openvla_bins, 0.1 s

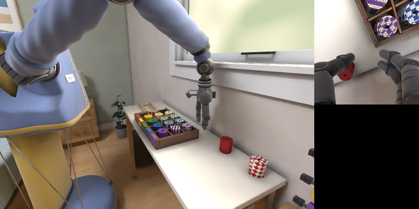R 228 85 743, 6 94 33, 11 -33 94, 56, tips 0 -40 177, 15 39 178, -15 39 178. Base. Camera 434, -3 -95 -31

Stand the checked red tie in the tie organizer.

138 132 112 128 127 126 95 128 128 128 128 128 128 128 128 128 128 128 128
